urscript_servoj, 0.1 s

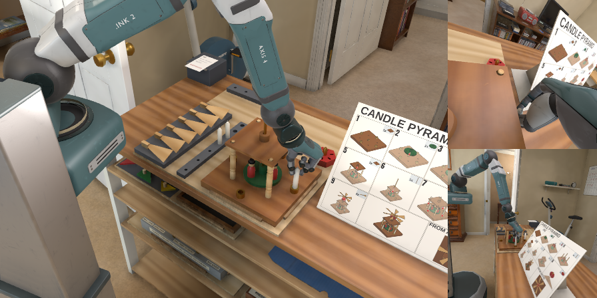R joints 52 57 105 -9 12, 408 -409 103, 1 19 -98, 46 -87 -17, 3, tips 16 34 124, 17 58 125, 7 45 63. Torso joints 810. Base. Camera -418 -545 843, 72 30 -63, 38 -92 -1
servoj([0.9066, 0.9894, 1.8242, -0.1588, 0.2153])
rq_move(248)
set_thumb([0.016, 0.034, 0.124])
set_index([0.017, 0.058, 0.125])
set_middle([0.007, 0.045, 0.063])
set_torso([0.810])
set_base([0.000, 0.000, 0.0000])

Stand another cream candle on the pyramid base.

servoj([0.9070, 0.9962, 1.8204, -0.1616, 0.2150])
rq_move(255)
set_thumb([0.017, 0.045, 0.121])
set_index([0.018, 0.048, 0.122])
set_base([0.000, 0.000, 0.0004])
